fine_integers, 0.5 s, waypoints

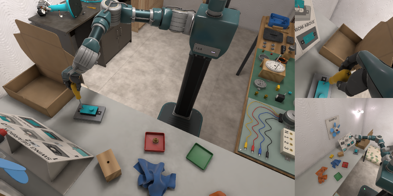R 544 -511 990, 3 3 -100, -8 -100 -3, 22, tips 14 27 124, 24 63 125, 6 64 126, -10 43 56, -22 42 51. Base. Camera 1000 -4 1645, -62 -20 -76, -36 93 5
54413,-51062,99050,-31076,1189,-444,2152,1415,2701,12408,2393,6278,12549,587,6426,12554,-1007,4256,5572,-2185,4171,5083,0,0,0

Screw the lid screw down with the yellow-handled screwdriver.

54342,-50875,99850,-31047,-1465,-221,753,1701,4685,11831,2179,5157,12144,565,5479,12208,-1054,4208,5623,-2116,4083,5151,67,-49,0
